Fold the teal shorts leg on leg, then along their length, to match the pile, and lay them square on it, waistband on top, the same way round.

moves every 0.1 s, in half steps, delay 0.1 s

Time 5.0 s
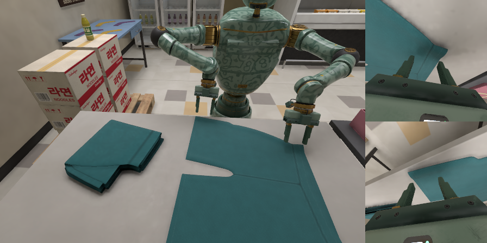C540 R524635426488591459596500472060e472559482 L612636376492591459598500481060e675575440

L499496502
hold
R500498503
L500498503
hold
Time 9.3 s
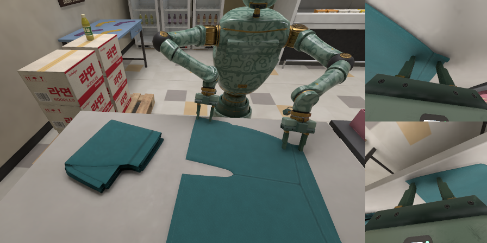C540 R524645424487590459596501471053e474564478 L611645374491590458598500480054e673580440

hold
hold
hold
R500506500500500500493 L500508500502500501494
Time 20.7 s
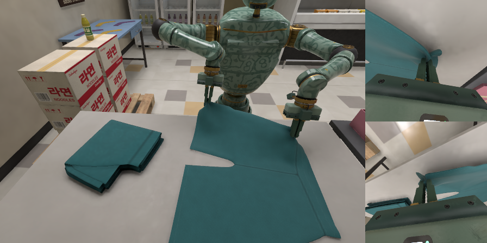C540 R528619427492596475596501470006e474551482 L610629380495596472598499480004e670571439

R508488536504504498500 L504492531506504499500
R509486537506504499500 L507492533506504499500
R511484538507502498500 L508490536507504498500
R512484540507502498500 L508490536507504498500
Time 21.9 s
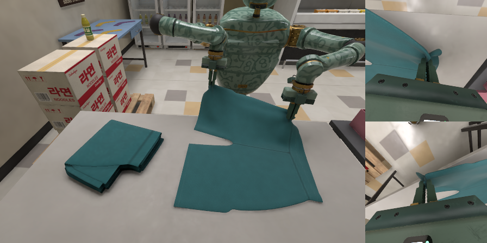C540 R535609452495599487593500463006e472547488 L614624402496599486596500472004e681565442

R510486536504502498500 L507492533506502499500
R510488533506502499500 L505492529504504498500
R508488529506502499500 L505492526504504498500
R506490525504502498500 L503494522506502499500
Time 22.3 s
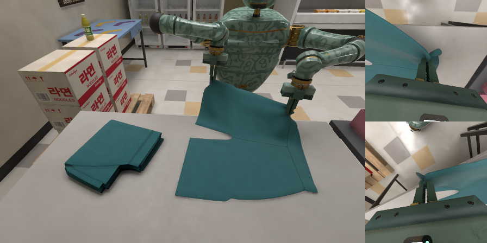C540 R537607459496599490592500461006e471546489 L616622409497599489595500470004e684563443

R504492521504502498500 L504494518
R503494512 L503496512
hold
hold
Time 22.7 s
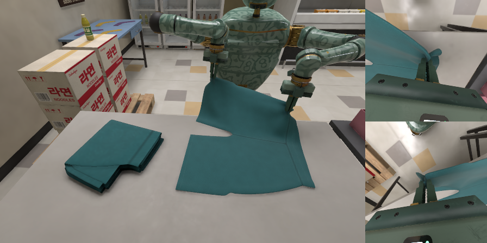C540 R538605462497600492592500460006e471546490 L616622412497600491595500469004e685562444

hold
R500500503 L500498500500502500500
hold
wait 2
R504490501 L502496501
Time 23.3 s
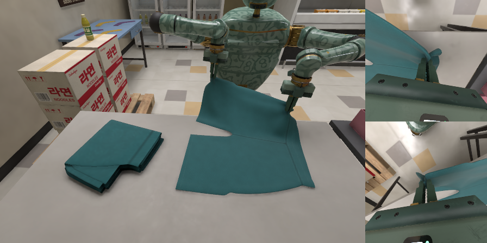C540 R538605463497600492592500460006e471546490 L616622412497600492595500469004e685562444

R507482500501500498500e506484502 L504492501501500498500
R507476500503500500500 L506488502504500498500
R507474500504500498500 L506486502
R507470498504500498500 L506484499504502498500
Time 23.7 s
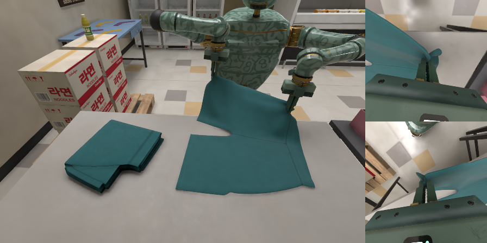C540 R539602462497600493592500460006e472543490 L617621412498600493595500469004e685561444

R505468496504500498500 L506484499504502498500
R502464494 L502484497506500499500
R498462486503500500500 L498482493504500498500
R490456470504500501500 L494478485
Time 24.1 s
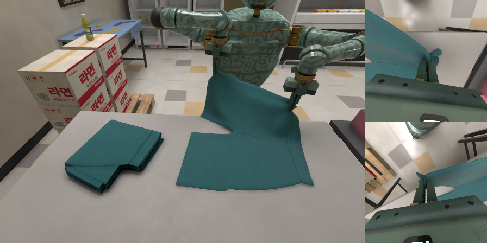C540 R540596461499600496592499460006e473540490 L618617411499600496595500468004e685559444

R485454453504500498500 L493478477503500500500
R481454440 L491478468503500500500
R478458430503500500500 L488480463
R477466427 L488482463501500498500
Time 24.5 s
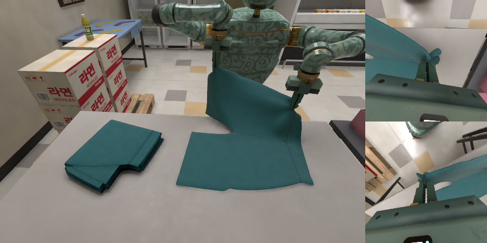C540 R537586451500600499592499460006e475537489 L616613406499600499595500468004e680557443

R477474427 L489486462
R476480429 L489488462
R476486429 L488490463
R476488429 L490492464
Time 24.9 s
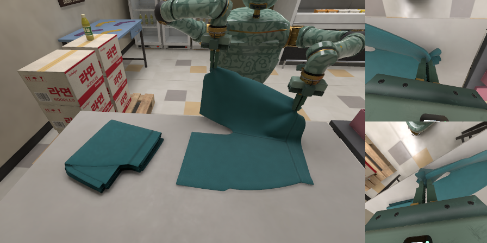C540 R532580436500600500592500460006e480534485 L613610398500600500595500468004e672557441

R476490429 L490494464
R478492430 L490494464
R480494434 L488494466
R481496440 L489496469
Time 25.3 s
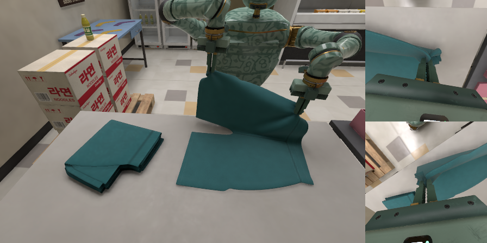C540 R527578420500600500592500460006e486533479 L611609390500600500595500468004e664557439

R481498443 L492496471
R483498449 L492496474
R487498457500500500500 L493496480
R493498477 L496498489
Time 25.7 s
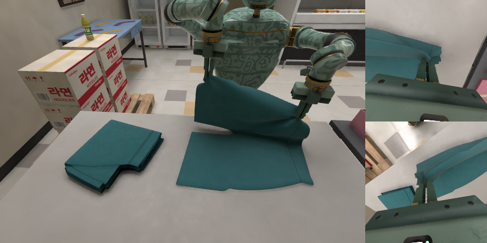C540 R523578408500600500592500460006e492533473 L609608383500600500595500468004e655559439

R498498493
hold
hold
hold
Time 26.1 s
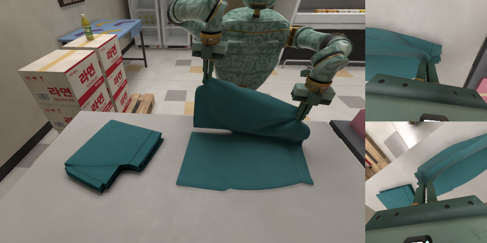C540 R522578405500600501592500460006e494533471 L608608382500600499595500468004e653559439

hold
hold
R502498501
hold
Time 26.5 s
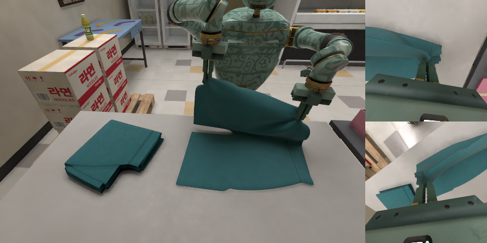C540 R522578405500600500592500460006e494533471 L608608382500600499595500468004e653559439

hold
hold
hold
hold
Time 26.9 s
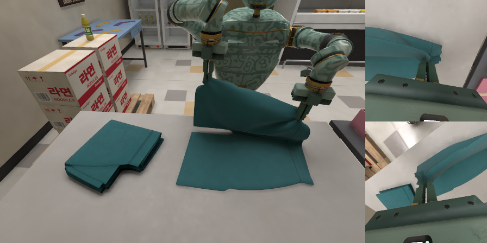C540 R522578405500600500592500460006e494533471 L608608382500600499595500468004e653559439

hold
hold
hold
hold
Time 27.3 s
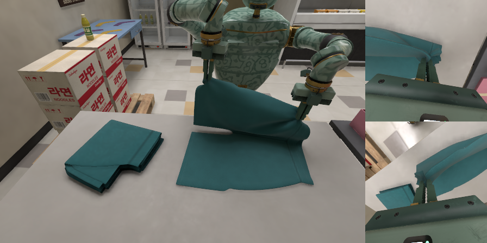C540 R522578405500600500592500460006e494533471 L608608382500600499595500468004e653559439

hold
hold
hold
R500498503
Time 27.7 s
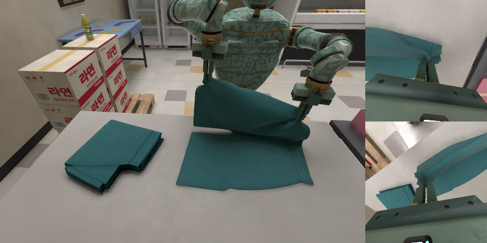C540 R522578405500600500592500460006e494533471 L608608382500600499595500468004e653559439

hold
R502498504 L502498504
R502498507 L504498505 B502499500
R504498508 L505498506 B503498500
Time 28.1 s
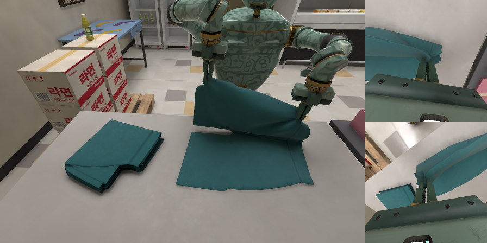C540 R522578405500600500592500460006e494533471 L608608382500600499595500468004e653559439

R502498507 L504500508 B504498500
R504498511 L504498511 B505498500
R507498513 L506498512502502501500 B505498500
R507498513 L507498513 B506497500
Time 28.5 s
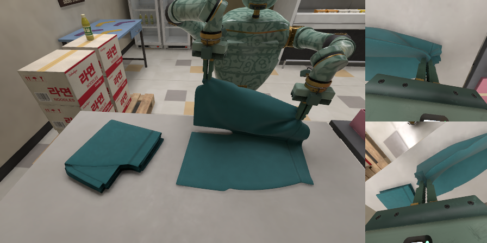C540 R522578405500600500592500460006e492533470 L608608382500600499595500468004e655558437

R506498515 L509498514 B507496500
R508498516 L509498514 B508496500
R509498517 L509500517 B508496500
R511498518 L511498518 B509496500
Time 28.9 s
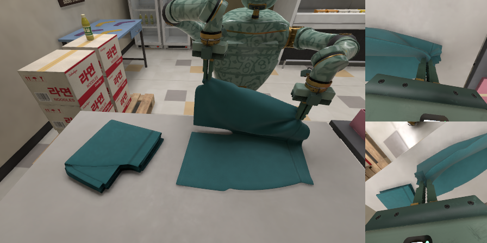C540 R522578405500600500592500460006e489533469 L608608382500600500595500468004e658558435

R510498520 L511498521 B510496500
R511498521 L511498521 B510495500
R513500523 L513500523 B511494500
R513498525 L512498524 B512494500
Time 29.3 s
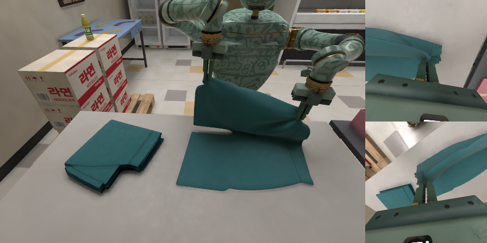C540 R522578405500600500592500460006e485532467 L608608382500600500595500468004e662557431

R513498525 L512498524 B512495500
R513498525 L516500525 B512494500
R514498528 L517498528 B513494500
R514498528 L514498528 B514493500
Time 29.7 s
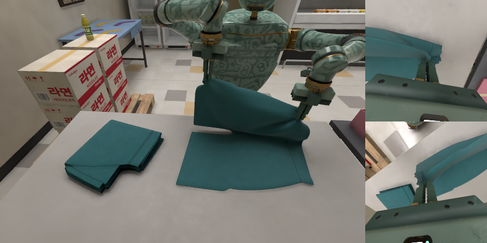C540 R522578405500600500592500460006e480532464 L608609382500600500595500468004e665557428

R515500527 L515498527 B514493500
R515500529 L517498528 B514493500
R516498532 L517498531 B515493500
R517498531 L517500531 B515493500
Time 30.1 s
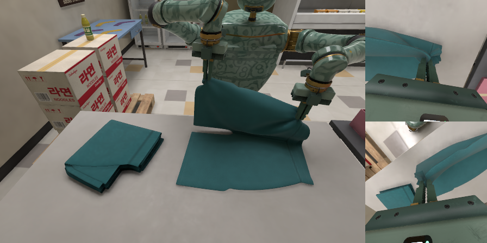C540 R522578405500600500592500460006e475532460 L608608382500600500595500468004e668556424

R515498529 L515500529 B515493500
R517498531 L517498531 B516493500
R517498533 L519498532 B516493500
R517500531e496494509 L517500531 B516492500
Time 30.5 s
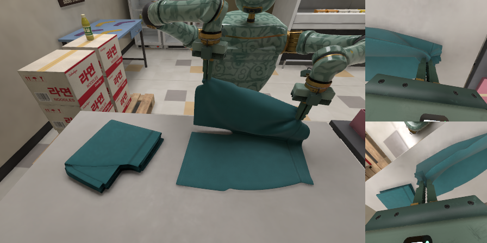C540 R522578405500600500592500460006e470532455 L608608382500600500595500468004e671555420

R517498531 L516498532 B516492500
R516498532 L516498532 B516493500
R517500533 L519500532 B516493500
R519498532 L519500532 B515492500
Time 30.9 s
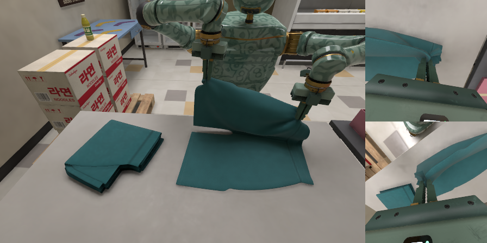C540 R522578405500600500592500460006e466531450 L608608382500600500595500467004e673554416

R517498531 L517498531 B515492500
R516498532 L514496531 B515493500
R517500531 L517498531 B515493500
R515500529 L518500529 B515493500
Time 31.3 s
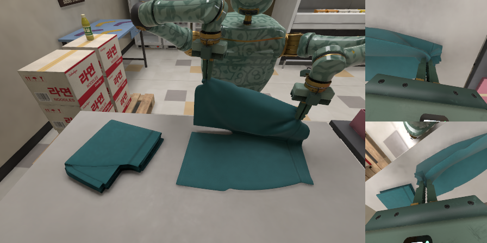C540 R522578405500600500592500460006e461531444 L608608382500600500595500468004e674554413

R515498529 L515500529 B515493500
R514498528 L514500528 B515493500
R517498528 L515498527 B514493500
R515500527 L515498527 B513494500
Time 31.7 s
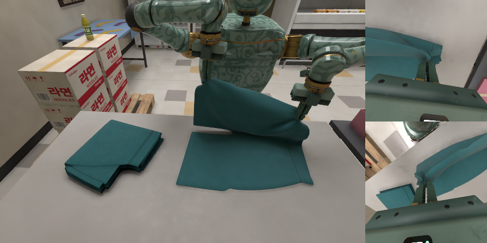C540 R522578405500600500592500460006e458531438 L608608382500600500595500467004e676553410

R514500528 L514498528 B513494500
R513498525 L515500527 B513494500
R512498524 L513500523 B512494500
R513498523 L513500523 B511494500
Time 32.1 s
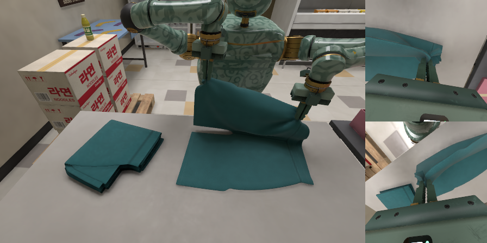C540 R522578405500600500592500460006e455530432 L608608382500600500595500468004e677553407

R513498523 L513498523 B511495500
R510500523 L511498521 B510495500
R511500518 L509498517 B510496500
R508498519 L508498519 B509496500
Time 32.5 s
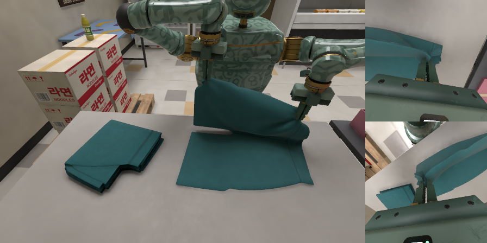C540 R522578405500600500592500460006e453530428 L608608382500600500595500468004e677553406

R508498516 L509500517 B508496500
R508498516 L508500516 B507496500
R506500515 L507498513 B507497500
R506500512 L506498512 B506497500
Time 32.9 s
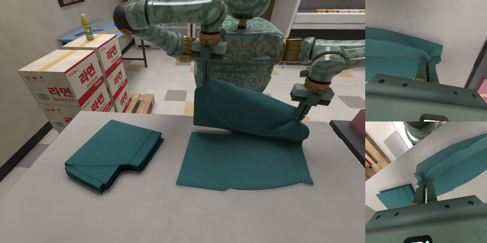C540 R522578405500600500592500460006e452529424 L608608382500600500595500467004e677553404

R506498509 L506498509 B505498500
R504498511 L504498511 B504498500
R504498508 L504498508 B504498500
R502500507 L502500507
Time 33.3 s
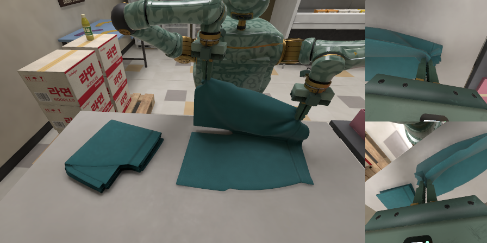C540 R522578405500600500592500460006e451529421 L608608382500600500595500468004e677553404

R502500504 L502500504 B502499500
hold
hold
R499498502499502502500
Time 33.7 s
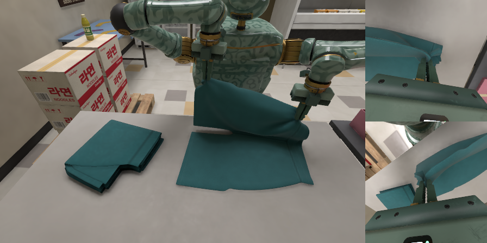C540 R522578405500600500592500461006e451529420 L608608382500600500595500468004e677554403

hold
R500498503500500500500
hold
hold
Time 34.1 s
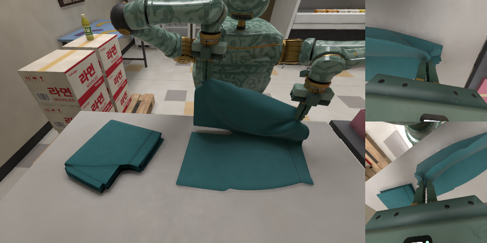C540 R522578405500600500592500460006e451528420 L608608382500600500595500468004e677554403

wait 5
R500500500
R498504493 L500500497
R495510486501500498500 L499500494503498500500
R493514480503498500500 L497502490504498498500
R492516474503498500500 L497502488504498498500
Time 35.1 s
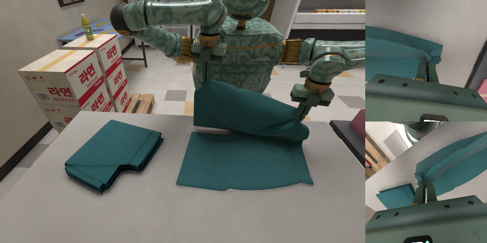C540 R521579403500600501592500460006e451530420 L608609381500600501595501468004e677554403

R491518468501498498500 L498504486504498498500
R491518466502498497500 L498504483504498498500
R489520459504498498500 L496506482507498498500
R486520452506498499500 L495506481508498496500
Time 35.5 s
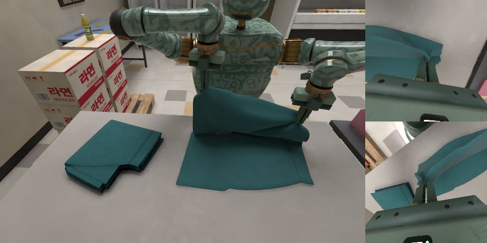C540 R519583397501600503592500462006e450533418 L607609378501600505595500470004e675553400

R484520442507498498500 L494506475510498497500
R483520437505498496500 L492506471510500497500
R481520433505498496500 L493506470510500497500
R482522431507498498500 L491508468510500497500
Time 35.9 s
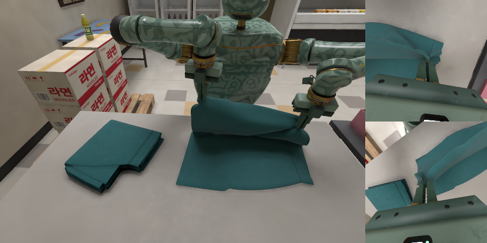C540 R516588384503600508593500463006e451536415 L606611372504599512596500471004e670554396

R484524435507498498500 L493510467510498497500
R486530439504496498500 L494512468511498496500
R487534445504496498500 L493514470511498496500
R487538447505498496500 L493518470510498497500
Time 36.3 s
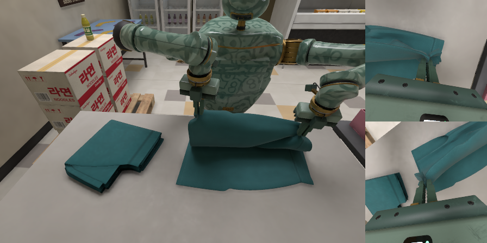C540 R512594370505599514594500465006e454540409 L604614365506598520596500472004e663554391

R488540450505498496500 L493520470510498497500
R490544454506498499500 L495522471510500497500
R492546458506498499500 L495524471510500497500
R492548461504498498500 L493526472510498497500
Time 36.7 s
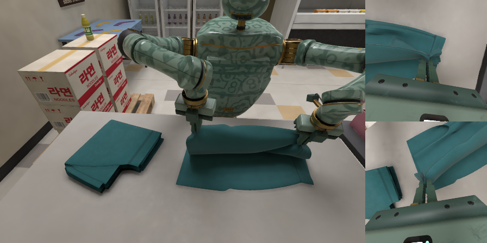C540 R510603359507598519594500467006e458545404 L602618358508595529596500473004e656557386

R491548466504498498500 L495526474510498497500
R493546470504498498500 L495524476507498498500
R495544474504498498500 L496524479507498498500
R495542476504498498500 L497522480507500498500
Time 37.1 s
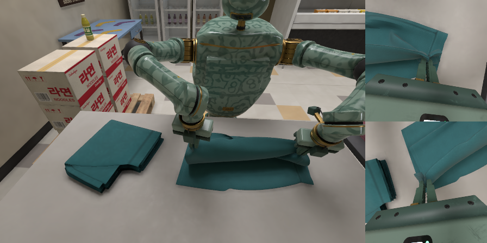C540 R508614351508597523595500469004e463551398 L601624352510593536597500474004e648561382

R495538481503498500500 L498520483506500499500
R495530486 L498516486504500498500
R498516493500500500490 L499510494501500498500
hold
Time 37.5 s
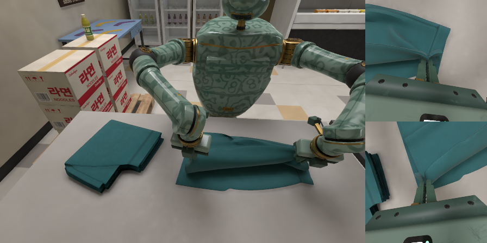C540 R507622347508596526595500470004e467557395 L601629348511591541597500475004e642565380

hold
R502498501
L500498500
hold
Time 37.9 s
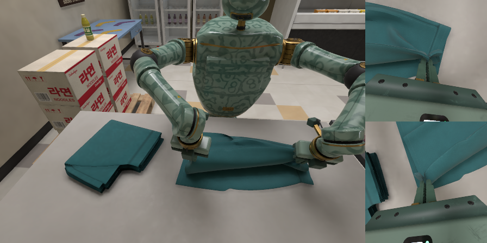C540 R507623346508596526595500470004e467557395 L600629348511591540597500475004e642565380

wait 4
L500498500
hold
L500498500
hold
hold
R502482514 L501490511
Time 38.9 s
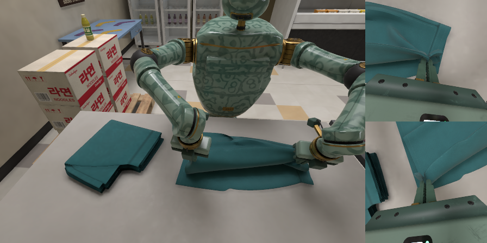C540 R507623346508596526595500470004e467557395 L600629348511591540597500475004e641565380

R503464525 L504480521497500500500
R506450535500502500500 L505472529496502502500
R508446542500504500500 L504470534496502502500
R509442544 L506468535496502502500
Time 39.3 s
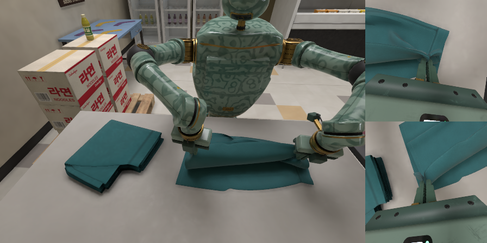C540 R508617351508596526595500469004e464553397 L601626351511592539597500474004e646562381

R510438550499502502500 L508466539496502502500
R512438557499504502500 L508466542493502502500
R514438561499504502500 L510468543493502502500
R513442565500504500500 L509472544493502502500
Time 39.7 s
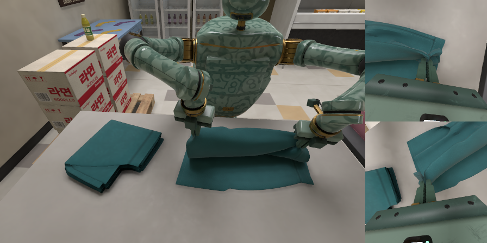C540 R510604361508597524594500466003e458546403 L602619359510594534596500473004e654557385

R515448567500504500500 L509474544493502502500
R517452571500504500500e479474531 L510478543493502502500
R517456571499502502500e483474529 L510480543493502502500
R518460572499502502500e486480525 L510482540493500502500
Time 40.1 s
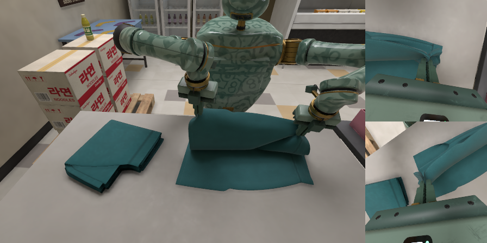C540 R513593375509597522593500464003e453540410 L605614368508596528596500472004e662553390

R519464570500502500500e487482523 L509484537493500502500
R519470567500502500500e488488519 L509488534493502502500
R519472565500502500500e491490516 L509490534493502502500
R517478561500502500500 L509492532494502501500
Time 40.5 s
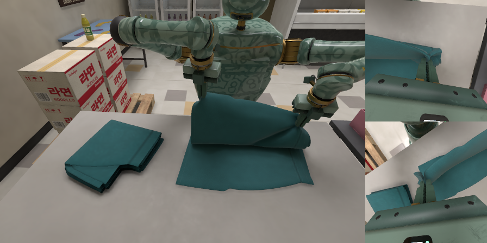C540 R517585390508598520593500462003e450537415 L607610376507597522596500471004e669551396

R515482557500502500500 L507494528494500501500
R514486548500502500500 L506496522496500502500
R512490540 L504496518496500502500
R507494523 L503498510
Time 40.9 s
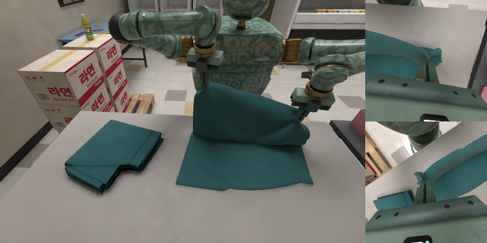C540 R520581401508598519592500461003e449535418 L608609382505598518596500471004e673551399

R501498508500500500500 L502498504
hold
hold
hold
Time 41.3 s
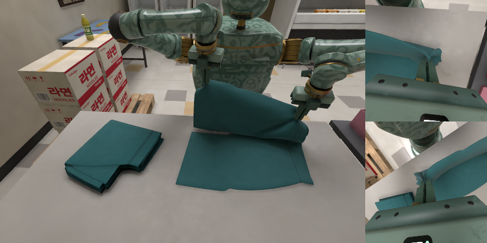C540 R521581404508598519592500461003e449535418 L609609383505598517596500471004e674551400

hold
hold
hold
hold
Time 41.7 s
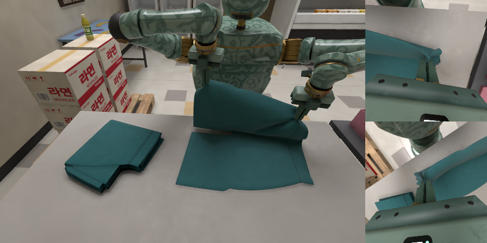C540 R521581404508598519592500461003e449535418 L609609383505598517596500471004e674551400

hold
hold
hold
hold
